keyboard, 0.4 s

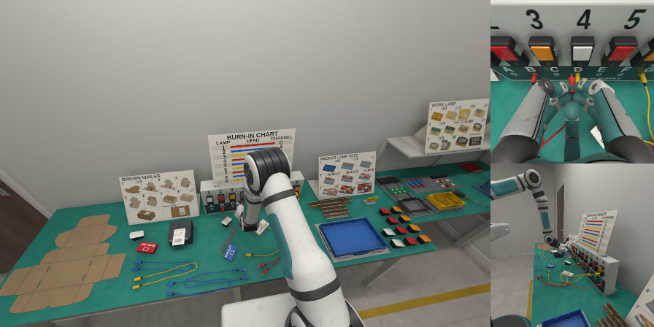R -13 863 632, -13 63 77, 66 63 -41, 14, tips 0 -17 147, 16 -5 147, 6 6 142, 12 -17 93, -7 -4 143. Base. Camera 1010, 0 64 77, 100 0 0

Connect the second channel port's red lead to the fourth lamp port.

> d12 f3 w21 k3 l1 x4
